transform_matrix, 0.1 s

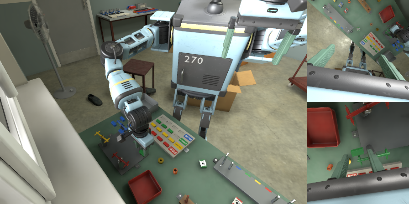R 522 -195 870, -1 0 -100, -51 -86 1, 47. L 474 98 1338, -1 0 -100, 0 -100 0, 110. Base. Camera 921 -23 1509, -74 -22 -64, -29 96 1
right matrix: 0.863 -0.506 -0.007 0.522 -0.506 -0.863 -0.003 -0.195 -0.005 0.006 -1.000 0.870; gripper: 0.047
left matrix: 1.000 0.000 -0.006 0.474 0.000 -1.000 -0.002 0.098 -0.006 0.002 -1.000 1.338; gripper: 0.110
base: 0.000 0.000 0.000

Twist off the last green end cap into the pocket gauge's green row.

right matrix: 0.867 -0.498 -0.007 0.522 -0.498 -0.867 -0.003 -0.195 -0.005 0.006 -1.000 0.868
